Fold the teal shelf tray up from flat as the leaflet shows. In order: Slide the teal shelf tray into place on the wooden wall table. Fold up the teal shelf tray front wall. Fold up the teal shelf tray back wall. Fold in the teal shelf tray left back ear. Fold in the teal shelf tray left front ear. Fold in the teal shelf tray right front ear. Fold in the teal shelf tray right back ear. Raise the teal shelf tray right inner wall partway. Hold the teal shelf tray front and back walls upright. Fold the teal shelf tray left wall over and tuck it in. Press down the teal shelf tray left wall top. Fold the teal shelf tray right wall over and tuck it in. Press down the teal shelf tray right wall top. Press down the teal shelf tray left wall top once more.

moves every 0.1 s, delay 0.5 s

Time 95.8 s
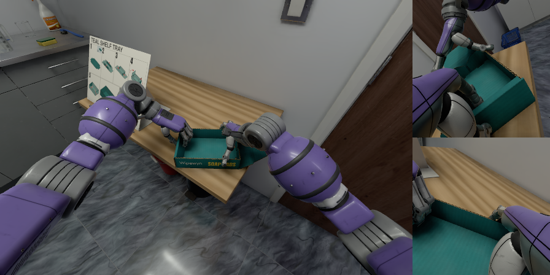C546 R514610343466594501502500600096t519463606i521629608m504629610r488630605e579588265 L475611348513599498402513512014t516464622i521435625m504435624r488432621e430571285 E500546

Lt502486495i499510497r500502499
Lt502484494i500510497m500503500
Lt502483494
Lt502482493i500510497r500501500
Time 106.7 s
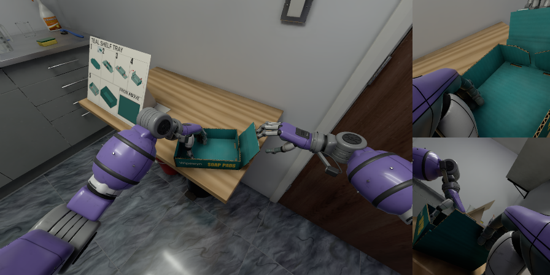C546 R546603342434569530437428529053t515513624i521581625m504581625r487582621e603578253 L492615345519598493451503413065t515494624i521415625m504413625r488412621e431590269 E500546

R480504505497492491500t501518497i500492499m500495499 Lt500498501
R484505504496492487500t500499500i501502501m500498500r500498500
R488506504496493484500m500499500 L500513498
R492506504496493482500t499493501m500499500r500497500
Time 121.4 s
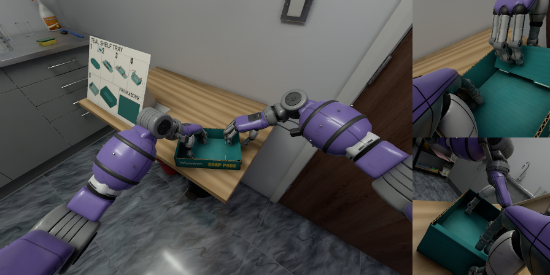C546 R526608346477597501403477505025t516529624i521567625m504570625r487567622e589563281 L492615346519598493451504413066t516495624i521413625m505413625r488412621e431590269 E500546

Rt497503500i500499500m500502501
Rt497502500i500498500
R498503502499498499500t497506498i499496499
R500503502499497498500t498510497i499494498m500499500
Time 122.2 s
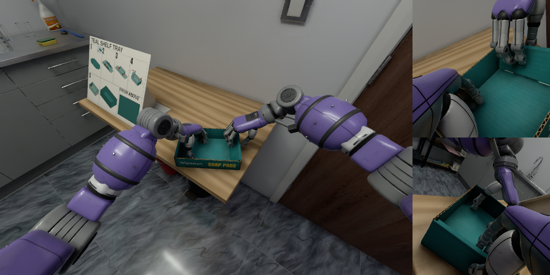C546 R527609346483599501401483500020t516531624i521564625m504568624r487564622e587561283 L492615346519598493451504413066t516494624i521413625m505413625r488412621e431590269 E500546

Rt500523491i499482494m500496499r500497500
Rt500525490i499481493m500495499
Rt500527488i499479492m500494498r500497500
Rt500528487
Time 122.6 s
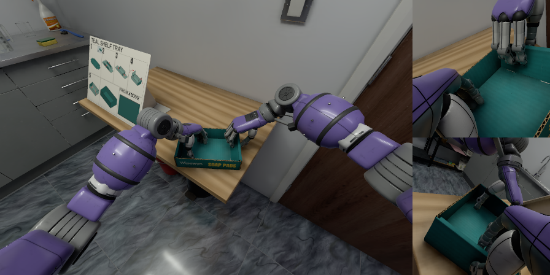C546 R528610346487599499401487496013t517535622i521563624m504564623r487564622e586561285 L492615345519598493451504413066t516494624i521413625m505413625r488412621e431590269 E500546

R499502501t500529487i498478492
Rt500530486i497478491m500494498r501494498
Rt500531485
R500502501t500532484i499477490r500496498
Rt501533483i500477490m501494497r500497499
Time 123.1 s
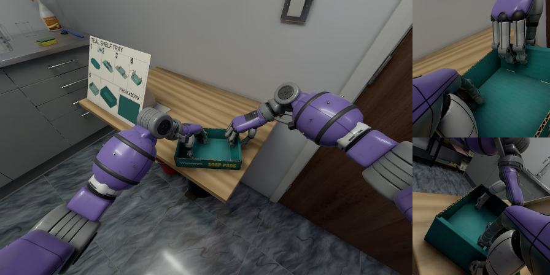C546 R528609347487599499401487496012t517535623i523563625m504562623r487560622e586560285 L492615345519598493451504413066t516494624i521413625m505413625r488412621e431590269 E500546

R500502501t501534482m501494497
R501503500
hold
Rt498535482i494476489
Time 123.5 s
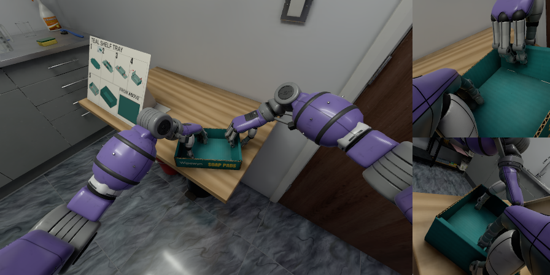C546 R528609346487599499401487496011t517535623i520562625m504561623r488559622e586560285 L492615346519598493451504413066t516494624i521413625m505413625r488412621e431590269 E500546

hold
hold
hold
hold
hold
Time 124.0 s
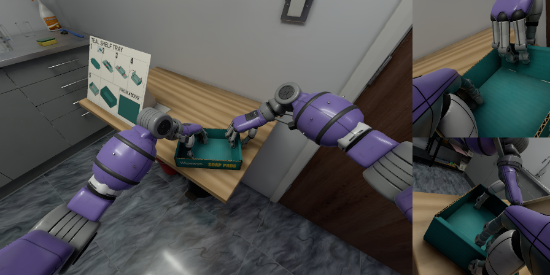C546 R528609347487599500401486496011t517535623i524562625m505561623r487559622e586560285 L492615345520598493451504413066t516494624i521413625m505413625r488412621e431590269 E500546

hold
R501501500
R501500500
Rt499534483m500493497
hold
hold
R501498501
R501497501
hold
Rt498533483i496475488r501496498
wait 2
Ri495474488r501495498
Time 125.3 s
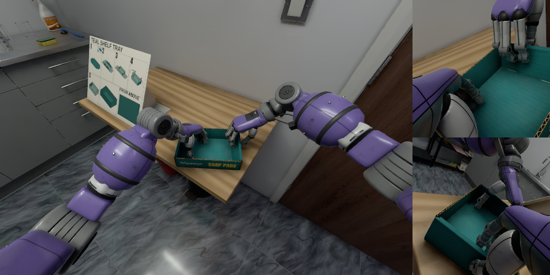C546 R528609346487599499401487496010t517536623i523562625m504561623r487559622e586560284 L492614345520598493451504413066t516495624i521413625m505413625r488412621e431590269 E500546

hold
R501496501
R500495501i499475489
R500495502
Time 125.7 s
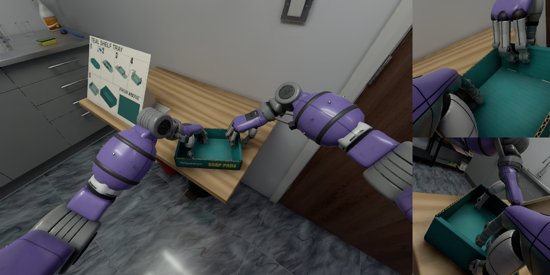C546 R528609346487599499401487496010t518536623i525562625m504560623r488558621e586560284 L492614345520598493451504413066t516495624i521413625m505413625r488412621e431590269 E500546

R501496502
R501497501t498533483i495474488
hold
hold
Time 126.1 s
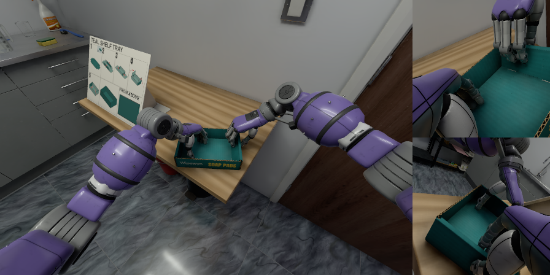C546 R528609346487599499401487495010t516536623i521562625m504561623r488558621e586560284 L492614345520598493451504413067t516495624i521413625m505413625r488412621e431590269 E500546

Rt498518493i497486495m500496498r500498499
Rt501500500i501500500m500499500r500499500
R499499501500500498500t500499500i501501500m500501500r500501500
R497502501501500493500t500499500i502501500m500502500r500502500
R495507500501500489500i501499500m500500499r500501500e496492506
R494509500500500487500i501500500m500501500r500501500e494491507
R495510501500500487500t500498499i501503499m500504500r500504500
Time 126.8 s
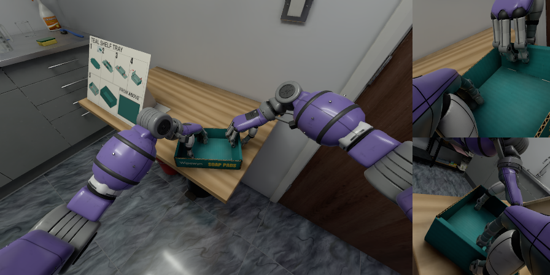C546 R528608346487599499401487496011t517535624i522562625m504561623r488559621e586560284 L492614345520598493451504413067t516495624i521413625m505413625r488412621e431590269 E500546

R496509501500500489500i501504499
R498507501500500492500
Ri500502500m500499500
Rt498500500i495501500m500504502r499502500
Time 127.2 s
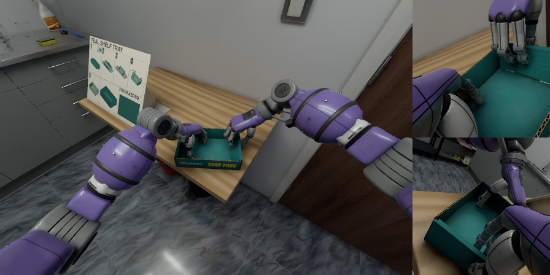C546 R527609346498600500400498496017t517531624i525564626m504562623r488560621e585557287 L492615346519598493451504413066t516495624i521413625m505413625r488412621e431590269 E500546

Rt499506499i495496499m500502501r499500500
Rt500515496i496491498m500499500
Rt502523492i499485496m500494498
Rm500495499
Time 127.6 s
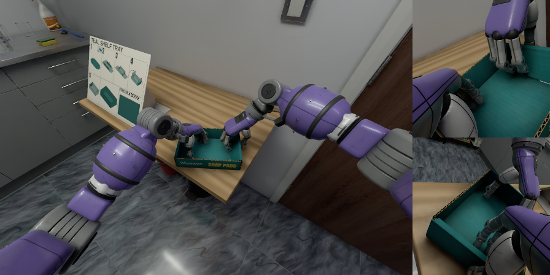C546 R527612346512599501401512496024t517528624i526568625m504566623r488564621e582556289 L492615345520598493451504413066t516495624i521413625m505413625r488412621e431590269 E500546

Rt501518494i500489497
Rt500516496i500491498m500498500r500499500
Rt502527489i499484495m500494498
Rt503535483i499480493m500492497
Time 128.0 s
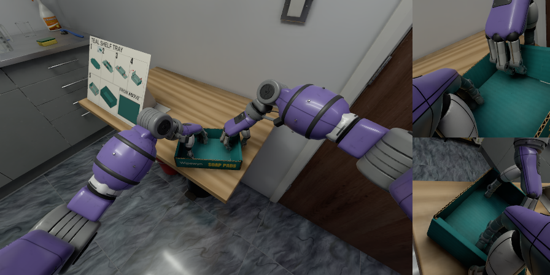C546 R527612346512599501401512496020t516531623i521566624m504567624r487564621e583556288 L492615345519598493451504413066t516495624i521413625m505413625r488412621e431590269 E500546

R499501501
R499500501500500501500t503536482i499479492m500491497r500498500
R499500501500500503500
R499499501500500504500t503533484
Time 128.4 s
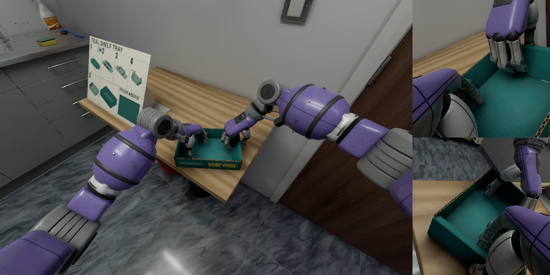C546 R527612346512599501401512496018t516532623i521565625m504565624r487563621e583556288 L492615346519598493451504413066t516495624i521413625m505413625r488412621e431590269 E500546

R498498500500499505500t504531484i498482493m501494498r500499500
R499498500500499506500m501494498r500497500
R499498501499500506500i499481492m500493497
R499498501499500506500t504530484i500479491m500492497r500497500
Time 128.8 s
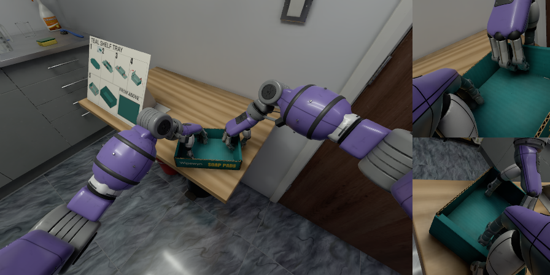C546 R528612346511599501401511497006t515539622i522560623m504559622r487562621e583556288 L492615346519598493451504413067t516495624i521413625m504413625r488412621e431590269 E500546

R499498501500500506500m500491497
R500497501500499506500
R499497501500499505500t504530484r501494498
R499498501500500504500
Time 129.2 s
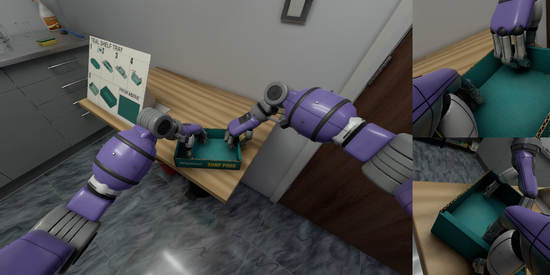C546 R529612346503600500400503496003t515541621i520560624m504559623r487559621e585558286 L492615345519598493451504413067t516495624i521413625m504414625r488412621e431590269 E500546

hold
hold
Rt504528486i500480492r500496498 L499495498
R499498501500500498500t503524489i500483493m501493496 L499478497
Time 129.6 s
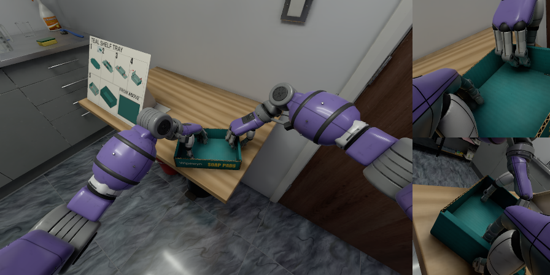C546 R529612346496600500400496496003t515541622i520559624m504559624r487558621e586559285 L492615345519598493451504413067t516495624i521413625m505414625r488412621e431590269 E500546

R499499500500500497500t503521491i500484494r500497499 L503464497500499499500
R500500499500500497500t502518492i500485494m500494497r500498499 L506463494500497500500t500501500i500498500m500498500r500499500
R500501500499500497500t501517493i500486495 L515471487499493501500t500502500i500497500r500498500
R500501500499500497500t501516493i499488495m500495497 L524483480498489502500
